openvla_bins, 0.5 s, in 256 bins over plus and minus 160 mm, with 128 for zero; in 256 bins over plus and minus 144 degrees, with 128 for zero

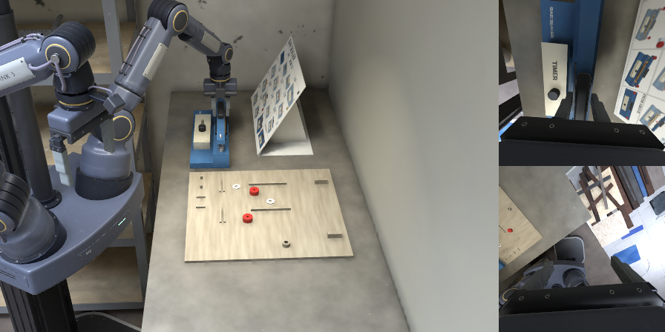R -294 -9 1106, -1 83 56, -45 50 -74, 110. L -98 -186 2087, 0 83 56, 100 -2 3, 34. Base. Camera 1138, 0 -83 -56

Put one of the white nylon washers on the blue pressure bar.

128 128 128 128 128 128 255 131 103 103 128 128 128 78 128 128 128
